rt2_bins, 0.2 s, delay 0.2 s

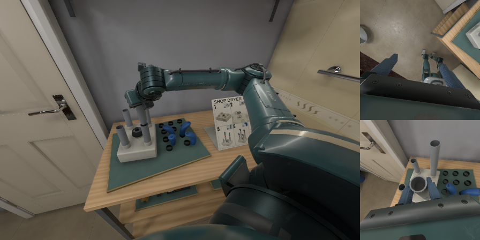R 538 -219 315, 77 -4 -64, -6 -100 0, 34. L 435 323 496, 0 0 -100, 0 -100 0, 110. Base. Head -41 36. Camera 95 -57 548, 61 -53 -58, -66 -75 0

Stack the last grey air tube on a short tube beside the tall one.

0 127 128 123 128 128 128 188 128 128 128 128 128 128 0 128 128 128 128 128
